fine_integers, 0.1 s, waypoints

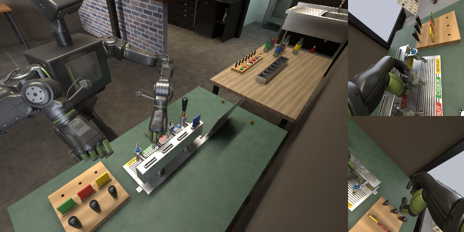R 481 -282 1137, 1 1 -100, 100 -2 1, 15, tips 17 26 106, 17 68 108, 6 43 74, -10 41 66, -22 39 59. L 504 -27 966, 0 0 -100, -36 93 0, 33, tips 15 -21 124, 24 -71 126, 6 -69 125, -10 -41 57, -22 -41 52. Base. Camera 817 -446 1590, -34 64 -69, 87 49 3
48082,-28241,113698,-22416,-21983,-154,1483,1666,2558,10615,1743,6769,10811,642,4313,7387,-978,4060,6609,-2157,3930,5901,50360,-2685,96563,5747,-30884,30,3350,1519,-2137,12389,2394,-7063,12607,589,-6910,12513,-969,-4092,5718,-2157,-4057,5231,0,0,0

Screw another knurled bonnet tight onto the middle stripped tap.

48059,-28211,113722,-22352,-22064,-96,1481,1735,2517,10699,1741,6764,10815,643,4351,7321,-979,4061,6621,-2154,3931,5875,50375,-2501,96646,2315,-31269,76,1902,1573,-3698,12062,2287,-5631,12300,590,-6132,12284,-973,-4139,5665,-2093,-3974,5331,-25,-17,10
